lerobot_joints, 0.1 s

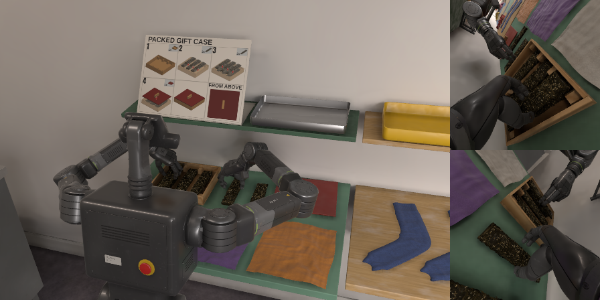R joints 90 36 -77 84 99 -60 -55, 598 -92 787, 24 0 -97, -2 100 0, 56, tips 15 12 125, 24 82 125, 6 82 126, -10 40 66, -22 39 59. L joints 76 44 -53 88 92 -74 -58, 586 179 806, 25 0 -97, -3 100 0, 35, tips 15 -21 125, 24 -72 125, 7 -71 125, -10 -42 57, -22 -41 52. Torso joints 152. Base. Camera -766 -547 1788, 82 29 -50, 31 -95 -5
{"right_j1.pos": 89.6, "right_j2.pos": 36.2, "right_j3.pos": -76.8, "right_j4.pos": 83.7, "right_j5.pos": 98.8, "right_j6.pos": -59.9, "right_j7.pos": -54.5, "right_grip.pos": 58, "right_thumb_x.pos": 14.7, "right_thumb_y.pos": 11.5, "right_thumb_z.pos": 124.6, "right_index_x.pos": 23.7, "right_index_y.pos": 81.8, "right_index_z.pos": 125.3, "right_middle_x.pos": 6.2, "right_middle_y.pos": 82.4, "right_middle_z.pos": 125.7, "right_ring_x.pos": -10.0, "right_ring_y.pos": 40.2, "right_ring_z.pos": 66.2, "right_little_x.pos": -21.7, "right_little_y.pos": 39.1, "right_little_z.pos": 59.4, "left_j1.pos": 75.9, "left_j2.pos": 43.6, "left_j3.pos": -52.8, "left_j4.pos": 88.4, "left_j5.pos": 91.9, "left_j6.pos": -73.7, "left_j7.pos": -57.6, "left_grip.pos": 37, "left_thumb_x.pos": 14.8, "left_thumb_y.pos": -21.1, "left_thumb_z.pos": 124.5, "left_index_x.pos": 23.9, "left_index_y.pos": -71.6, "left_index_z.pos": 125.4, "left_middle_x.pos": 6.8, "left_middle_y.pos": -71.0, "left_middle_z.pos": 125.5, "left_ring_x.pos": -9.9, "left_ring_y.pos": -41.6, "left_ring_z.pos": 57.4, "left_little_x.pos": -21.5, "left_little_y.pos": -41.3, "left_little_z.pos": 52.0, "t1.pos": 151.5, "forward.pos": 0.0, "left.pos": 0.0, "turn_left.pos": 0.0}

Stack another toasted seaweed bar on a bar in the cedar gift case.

{"right_j1.pos": 88.9, "right_j2.pos": 36.2, "right_j3.pos": -76.9, "right_j4.pos": 83.6, "right_j5.pos": 98.5, "right_j6.pos": -59.4, "right_j7.pos": -54.9, "right_grip.pos": 58, "right_thumb_x.pos": 14.9, "right_thumb_y.pos": 11.0, "right_thumb_z.pos": 124.6, "right_index_x.pos": 23.7, "right_index_y.pos": 82.0, "right_index_z.pos": 125.3, "right_middle_x.pos": 6.2, "right_middle_y.pos": 82.6, "right_middle_z.pos": 125.8, "right_ring_x.pos": -10.0, "right_ring_y.pos": 40.2, "right_ring_z.pos": 66.3, "right_little_x.pos": -21.5, "right_little_y.pos": 39.1, "right_little_z.pos": 59.4, "left_j1.pos": 75.3, "left_j2.pos": 43.5, "left_j3.pos": -52.9, "left_j4.pos": 88.2, "left_j5.pos": 91.7, "left_j6.pos": -73.2, "left_j7.pos": -58.0, "left_grip.pos": 21, "left_thumb_x.pos": 16.0, "left_thumb_y.pos": -28.6, "left_thumb_z.pos": 123.5, "left_index_x.pos": 22.9, "left_index_y.pos": -67.5, "left_index_z.pos": 125.3, "left_middle_x.pos": 6.6, "left_middle_y.pos": -66.9, "left_middle_z.pos": 124.5, "left_ring_x.pos": -10.3, "left_ring_y.pos": -41.0, "left_ring_z.pos": 57.8, "left_little_x.pos": -21.2, "left_little_y.pos": -41.3, "left_little_z.pos": 51.8, "t1.pos": 151.5, "forward.pos": 0.0, "left.pos": 0.0, "turn_left.pos": 0.0}
